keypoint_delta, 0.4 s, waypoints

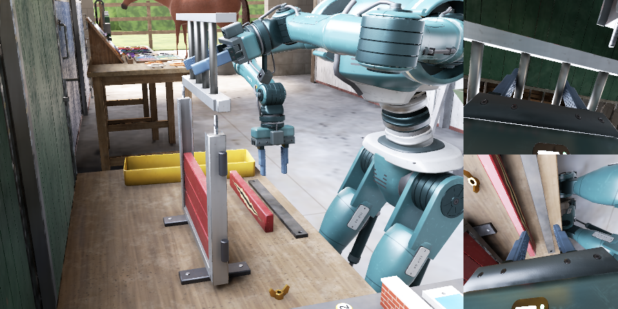R 110 438 1236, 3 99 -13, 97 1 25, 50. L -74 112 933, -91 34 -25, 26 -1 -97, 79. Base. Camera 552, 0 30 95, 100 1 0

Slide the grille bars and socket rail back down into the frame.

R503502505501501500501501500 L484505585488499540510498464 B500500500
